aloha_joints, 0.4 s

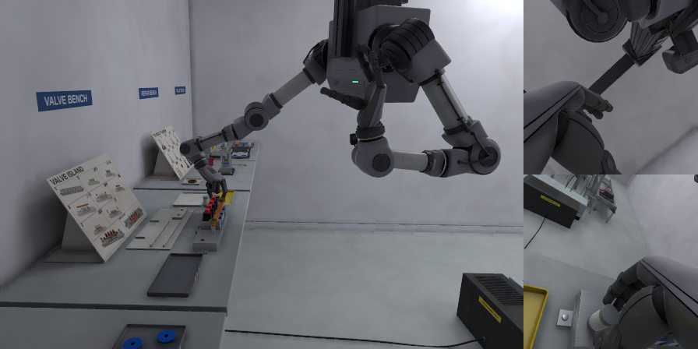R joints 42 20 25 29 -103 -159, 425 -438 72, 1 0 -100, -75 66 0, 34, tips 15 22 124, 23 71 125, 5 71 126, -11 40 66, -27 38 59. L joints -40 11 137 7 69 5, 244 278 573, 76 -17 62, 61 -13 -78, 96, tips 15 12 123, 26 -105 124, 5 -106 125, -16 -106 122, -40 -102 103. Torso joints 668. Base. Camera 659 1066 545, -27 -93 -24, -96 27 1
[-0.699, 0.196, 2.398, 0.127, 1.201, 0.081, 1.00, 0.015, 0.012, 0.123, 0.026, -0.105, 0.124, 0.005, -0.106, 0.125, -0.016, -0.106, 0.122, -0.040, -0.102, 0.103, 0.729, 0.349, 0.430, 0.512, -1.804, -2.781, 0.35, 0.015, 0.022, 0.124, 0.023, 0.071, 0.125, 0.005, 0.071, 0.126, -0.011, 0.040, 0.066, -0.027, 0.038, 0.059, 0.668, 0.000, 0.000, 0.000]

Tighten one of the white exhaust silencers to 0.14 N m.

[-0.700, 0.199, 2.399, 0.129, 1.202, 0.080, 1.00, 0.015, 0.012, 0.123, 0.026, -0.105, 0.124, 0.005, -0.106, 0.125, -0.016, -0.106, 0.122, -0.040, -0.102, 0.103, 0.730, 0.316, 0.436, 0.402, -1.829, -2.903, 0.36, 0.015, 0.022, 0.125, 0.023, 0.072, 0.125, 0.005, 0.071, 0.126, -0.012, 0.041, 0.065, -0.027, 0.038, 0.059, 0.668, 0.000, 0.000, 0.000]
